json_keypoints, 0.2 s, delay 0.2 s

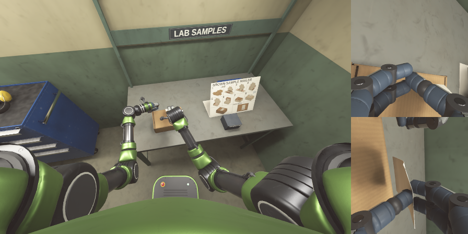R 594 36 195, 84 19 -50, 49 11 86, 0, tips 0 -3 144, 12 8 146, -12 8 146. L 652 146 159, 57 -40 -71, 18 -79 59, 0, tips 0 4 145, 12 -5 146, -12 -4 146. Base. Head 0 58. Camera 103 1 891, 53 0 -85, 0 -100 0
{"right": {"points": [492.7, 13.6, 255.1, 589.2, 34.8, 186.2, 599.0, 37.0, 203.5], "thumb": [0.0, -3.2, 143.7], "index": [11.5, 8.0, 146.1], "middle": [-11.5, 7.6, 146.0]}, "left": {"points": [583.5, 194.2, 244.7, 654.3, 138.3, 165.0, 650.6, 154.0, 153.2], "thumb": [0.0, 3.8, 144.9], "index": [11.5, -5.2, 146.1], "middle": [-11.5, -4.4, 146.0]}, "base": [0.0, 0.0, 0.000], "head": [-0.001, 1.012]}

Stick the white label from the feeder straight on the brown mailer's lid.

{"right": {"points": [497.7, 39.8, 255.3, 593.8, 61.5, 186.1, 603.8, 63.9, 203.7], "thumb": [0.0, 16.8, 132.7], "index": [11.5, -13.3, 134.7], "middle": [-11.5, -13.3, 134.5]}, "left": {"points": [583.5, 194.9, 244.5, 654.4, 138.6, 165.0, 650.6, 154.8, 152.9], "thumb": [0.0, 2.5, 144.4], "index": [11.5, -3.1, 145.6], "middle": [-11.5, -2.3, 145.0]}}
